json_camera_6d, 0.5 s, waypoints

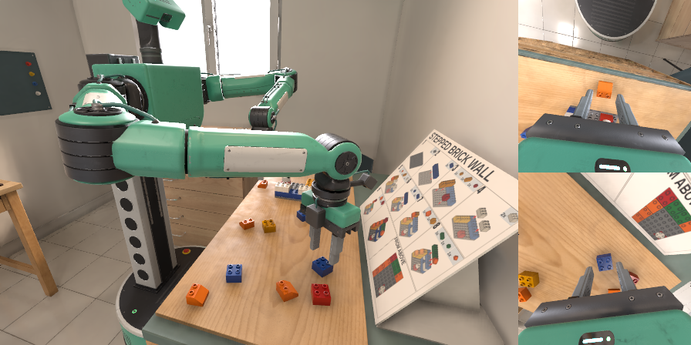R 136 163 515, 1 93 37, 53 31 -79, 44. L 13 5 912, 2 93 37, 27 -36 89, 44. Base. Camera 406, -1 -93 -37
{"right": {"position": [0.136, 0.163, 0.515], "rotation": [0.846, -0.209, 0.490, 0.533, 0.309, -0.788], "gripper": 0.044}, "left": {"position": [0.013, 0.005, 0.912], "rotation": [-0.963, -0.085, 0.256, 0.269, -0.363, 0.892], "gripper": 0.044}, "base": [0.000, 0.000, 0.000]}

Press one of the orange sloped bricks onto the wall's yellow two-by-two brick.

{"right": {"position": [0.137, 0.165, 0.514], "rotation": [0.846, -0.209, 0.490, 0.533, 0.309, -0.788], "gripper": 0.044}, "left": {"position": [0.013, 0.024, 0.920], "rotation": [-0.963, -0.085, 0.256, 0.269, -0.362, 0.892], "gripper": 0.045}, "base": [0.000, 0.000, 0.000]}
